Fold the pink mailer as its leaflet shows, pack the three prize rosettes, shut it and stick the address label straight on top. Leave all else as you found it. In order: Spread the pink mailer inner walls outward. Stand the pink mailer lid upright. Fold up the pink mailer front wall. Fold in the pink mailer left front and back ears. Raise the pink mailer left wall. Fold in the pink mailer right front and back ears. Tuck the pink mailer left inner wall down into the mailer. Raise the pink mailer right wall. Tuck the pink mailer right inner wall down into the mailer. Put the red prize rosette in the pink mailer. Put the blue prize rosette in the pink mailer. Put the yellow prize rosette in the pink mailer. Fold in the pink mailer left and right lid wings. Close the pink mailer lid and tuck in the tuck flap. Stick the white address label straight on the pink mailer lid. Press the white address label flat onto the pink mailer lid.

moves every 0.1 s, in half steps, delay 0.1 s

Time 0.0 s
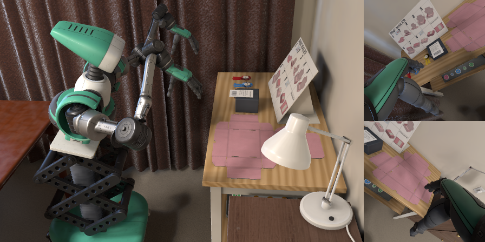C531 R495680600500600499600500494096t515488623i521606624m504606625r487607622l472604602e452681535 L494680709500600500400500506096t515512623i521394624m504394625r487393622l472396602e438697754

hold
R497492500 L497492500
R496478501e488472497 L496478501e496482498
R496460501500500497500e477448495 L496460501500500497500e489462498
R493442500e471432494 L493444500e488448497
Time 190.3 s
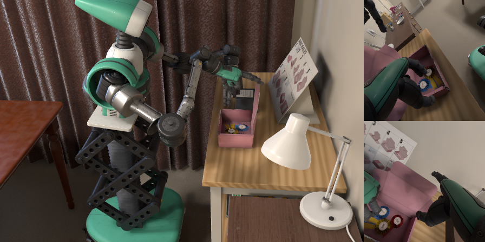C531 R546688618520598509598481494096t515524624i527644597m504653602r490540566l478539559e484684544 L541719655499600501510499599057t515489624i523418625m507417625r490460566l479461560e491703731

R480490492485494510500e508472497
R485492493490496507500e504478499
R489496495493496505500
hold
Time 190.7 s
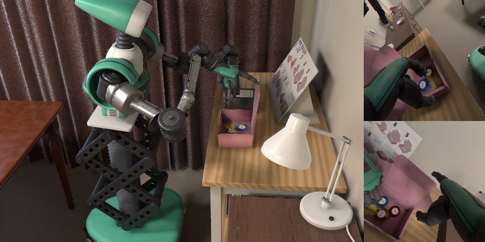C531 R542686616513599501599487499096t515524624i527644597m504653602r490540566l478539559e486679543 L541719655499600501510499599057t515489624i523418625m507417625r490460566l479461560e491703731

hold
hold
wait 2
R500498500 L513520508t500496500i500503500m500504500
L525542514499500498500t500491500i500509500m500509500
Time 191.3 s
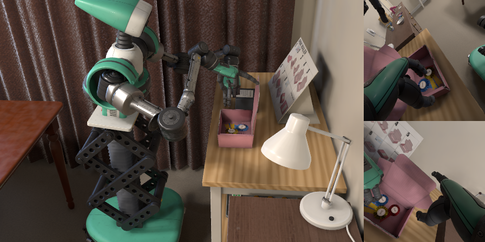C531 R542686616512599500599488500096t515524624i527644597m504653602r490540566l478539559e486678543 L541719655499600501510499599057t515489624i523418625m507417625r490460566l479461560e491703731

L525562514t500496500i500502500m500502500
L516568508t501483498i500508499m500507498r500500498l500500498
L507560503t500498500i500504500m500505500r500500501l501500500
L501546502t500498500i500504500r500500501
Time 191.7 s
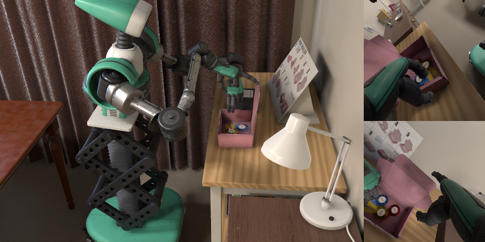C531 R542686616512599500599488500096t515524624i527644597m504653602r490540566l478539559e486678543 L546731658500600500510500599036t516476624i523426625m507425624r490460565l478461559e489705731

L498524501t500494499i500503500m500503500r499500500
L498510501t501479495i499509498m499509497r500500497l500500498
L500500500t500499500i500501500m500502500r499500500l500501500
Lt499509502i501497501m500497501r500500501l500500501
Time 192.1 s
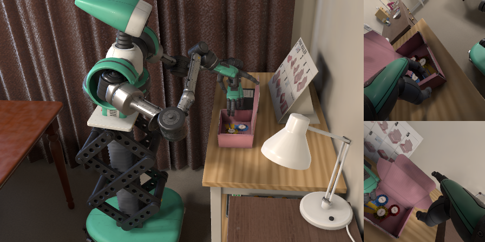C531 R542686616512599500599488500096t515524624i527644597m504653602r490540566l478539559e486678543 L546736658500600500510500599017t516465622i523433624m506433624r490460564l479461558e488707731

hold
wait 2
L499498498
hold
hold
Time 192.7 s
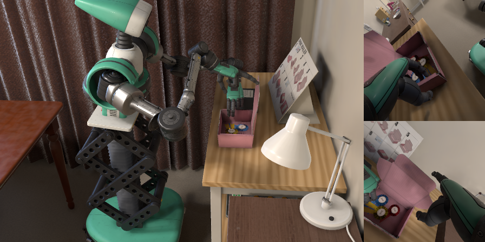C531 R542686616512599500599488500096t515524624i527644597m504653602r490540566l478539559e486678543 L546736658500600500510500599034t515478624i524428625m506428625r490460566l479461560e488707731

hold
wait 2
R507502503 Lt500494500i500505500m500505500
R516506506
R524508510 Lt500494500i500506500m500505500
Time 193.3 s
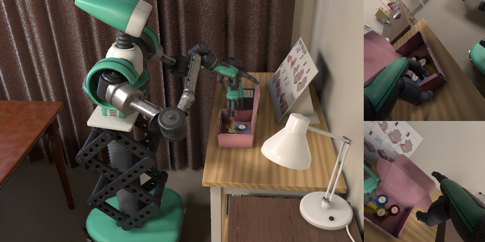C531 R542686616512599500599488500096t515524624i527644597m504653602r490540566l478539559e486678543 L546735657500600500510500599032t515477624i524430626m506429625r490460566l479461560e488707731

R529510509 Lt500495500i500506500m500505500
R531510510 Lt500496500i500506500m500505500
R531510510 Lt500496500i500506500m500505500
R530510511 Lt500495500i500506500m500505500
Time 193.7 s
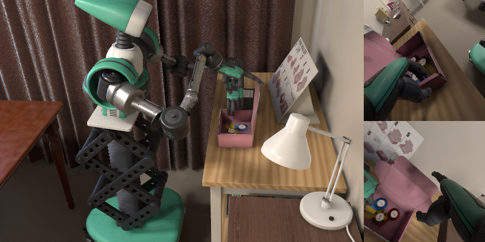C531 R548688618512599500599488500096t515524624i527644597m504653602r490540566l478539559e487679546 L546735657500600500510500599017t515469625i524438626m506436625r490460566l479461560e488707731

R531510512 Lt500495500i500506500m500505500
R527510510 Lt500495500i499501500m500505500
R520508508 Lt500499500m500505500
R511504505 Lt501494498i499505499m500502499
